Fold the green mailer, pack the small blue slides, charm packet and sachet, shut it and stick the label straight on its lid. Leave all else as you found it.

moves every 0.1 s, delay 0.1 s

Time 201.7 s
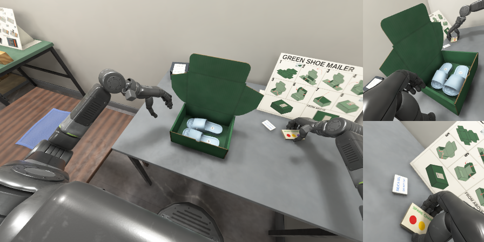C553 R635656350500600502502498600050t515512624i521577625m504577625r487578622l472574609e613598252 L478617354526596487420513441057t515489624i521417625m504417625r487417622l472415609e399606294 E520551

R500492500
R498483498
R489473487501502500500
R477469475501503500500
R471467467500504500500
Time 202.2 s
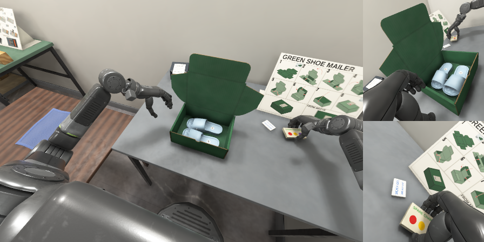C553 R633650348500600503503497600049t516513625i521577625m504577626r487577622l472574609e615598247 L478618354526596487420513441057t515489624i521417625m504417625r487417622l472415609e399606293 E520551

R470467467500504500500
R470467468500504500500t499516498m500496499
R469469470500503501500
R462477477499503501500
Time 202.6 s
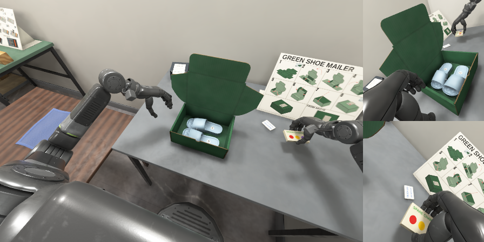C553 R622637336501600504509496600049t516513625i521577625m504577625r487577622l472574609e622597232 L478617354526596487420513441057t515489624i521417625m504417625r487417622l472415609e399606294 E520551

R455485486499504501500
R449492493499505501500e494508506
R447494495500505500500
R447495496500504500500
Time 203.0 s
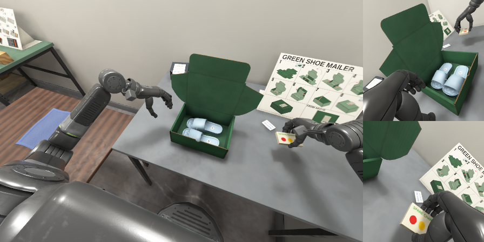C553 R604630328500600503514497599049t515513625i521577625m504577625r487577622l472574609e622598229 L478617354526596487420513441057t515489624i521417625m504417625r487417622l472415609e399606294 E520551

R448496496500504500500
R447496496500504500500
R448496498500504500500
R449497506500504501500
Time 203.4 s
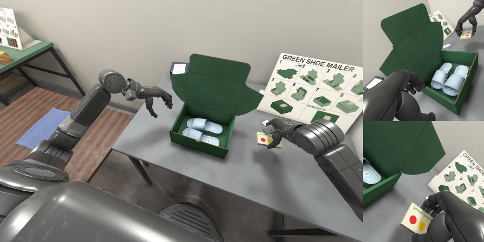C553 R582629327501600503520497598049t515513625i521577625m504577625r487577622l472574609e615605236 L478617354526596487420513441057t515489624i521417625m504417625r487417622l472415609e399606294 E520551

R451499515499504500500
R452501521499504500500
R454502524500504500500e465506540
R455502525500504500500e464503538
